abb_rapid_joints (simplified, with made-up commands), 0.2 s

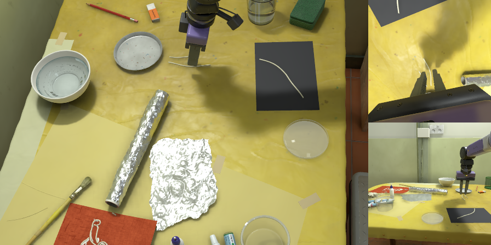R joints -68 80 -95 38 -96 68 -163, 357 744 783, 0 20 -98, -100 0 0, 20. Torso joints 358. Camera -418 543 1789, 49 17 -85, 15 -98 -10
MoveAbsJ [-68.1,79.9,-95.0,37.7,-95.6,68.0,-162.6], v10, fine, tool0;
g_MoveTo 20.0;
Set_torso [358.3];

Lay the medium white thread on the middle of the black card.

MoveAbsJ [-68.2,79.8,-95.1,37.6,-95.7,67.9,-162.4], v10, fine, tool0;
